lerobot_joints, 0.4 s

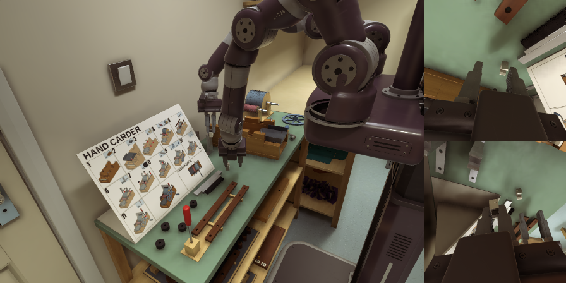R joints -20 68 3 66 20 47 65, 523 42 149, -11 22 -97, -86 -51 -1, 13. L joints -3 23 82 65 99 19 24, 388 101 66, 19 -34 -92, 88 48 0, 42. Torso joints 819. Base. Camera -5 752 581, 52 -70 -48, -82 -56 -7
{"right_j1.pos": -20.3, "right_j2.pos": 68.2, "right_j3.pos": 2.7, "right_j4.pos": 65.9, "right_j5.pos": 19.8, "right_j6.pos": 46.5, "right_j7.pos": 65.5, "right_grip.pos": 14, "left_j1.pos": -2.9, "left_j2.pos": 22.9, "left_j3.pos": 82.2, "left_j4.pos": 65.4, "left_j5.pos": 98.7, "left_j6.pos": 19.2, "left_j7.pos": 24.5, "left_grip.pos": 45, "t1.pos": 819.0, "forward.pos": 0.0, "left.pos": 0.0, "turn_left.pos": 0.0}

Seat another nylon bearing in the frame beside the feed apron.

{"right_j1.pos": -11.9, "right_j2.pos": 56.0, "right_j3.pos": 8.4, "right_j4.pos": 80.2, "right_j5.pos": 14.6, "right_j6.pos": 46.9, "right_j7.pos": 33.5, "right_grip.pos": 0, "left_j1.pos": -7.1, "left_j2.pos": 33.3, "left_j3.pos": 69.2, "left_j4.pos": 64.7, "left_j5.pos": 93.6, "left_j6.pos": 18.4, "left_j7.pos": 33.7, "left_grip.pos": 45, "t1.pos": 818.9, "forward.pos": -0.2, "left.pos": 0.2, "turn_left.pos": 0.0}
